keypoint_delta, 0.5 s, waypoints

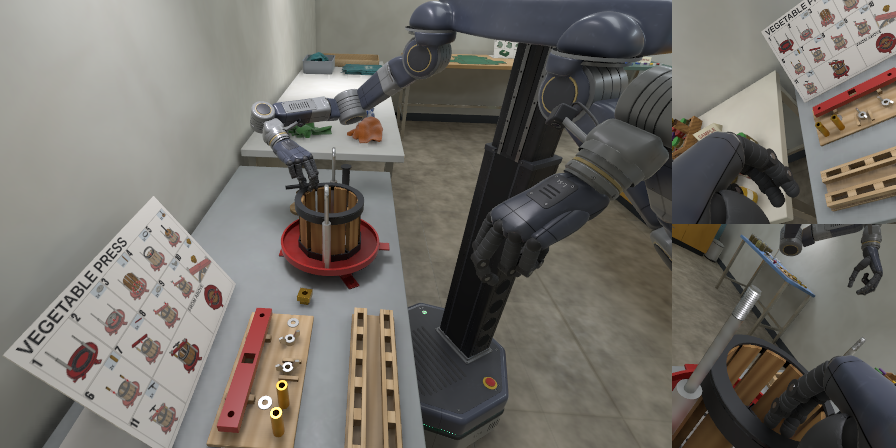R -68 465 893, 27 93 -24, 60 -36 -71, 16, tips 15 28 125, 26 58 126, 7 60 126, -10 43 56, -22 42 51. L 221 304 356, 0 100 0, 98 0 20, 23, tips 15 -28 124, 24 -66 126, 7 -66 125, -10 -40 66, -21 -39 60. Base. Camera 666, 1 55 83, 100 -1 0

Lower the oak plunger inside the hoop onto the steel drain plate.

R499478502491505509508494489t500493500i499514499m500513499r500498506l501498505 L500500500504500501495500499t500500500i500500500m500500500r500500500l500500500 B500500500
